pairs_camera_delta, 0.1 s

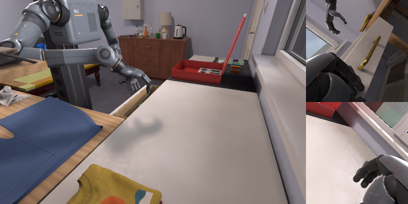R -63 -57 789, 17 86 48, 98 -19 -1, 61, tips 16 8 123, 27 85 124, 6 86 124, -16 86 121. L -119 -51 1218, 39 92 -3, -14 9 99, 11, tips 16 -33 124, 25 -60 125, 6 -61 125, -14 -60 121. Base. Camera 1199, 0 -88 -47

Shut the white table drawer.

R: position x=+1 y=+1 z=+0 rotation rx=+0.0 ry=+0.0 rz=+0.1 grip=+1 thumb thumb_x=+0 thumb_y=+0 thumb_z=+0 index index_x=+0 index_y=+0 index_z=+0 middle middle_x=+0 middle_y=+0 middle_z=+0 ring ring_x=+0 ring_y=+0 ring_z=+0 | L: position x=+18 y=+1 z=-5 rotation rx=-1.0 ry=-0.9 rz=-0.8 grip=+1 thumb thumb_x=+0 thumb_y=+0 thumb_z=+0 index index_x=+0 index_y=+0 index_z=+0 middle middle_x=+0 middle_y=+1 middle_z=-1 ring ring_x=+0 ring_y=-4 ring_z=+1 | base forward=+0 left=+0 turn_left=+0.0
